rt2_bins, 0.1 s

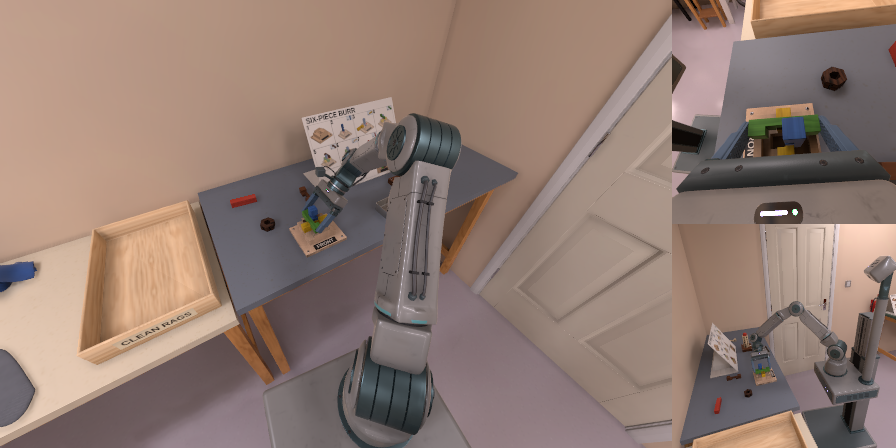R 563 -35 73, -10 70 -71, 99 14 0, 95. Base. Camera -2 119 635, 65 -27 -71, -39 -92 0

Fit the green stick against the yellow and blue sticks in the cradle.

0 127 128 126 128 128 128 59 128 128 128
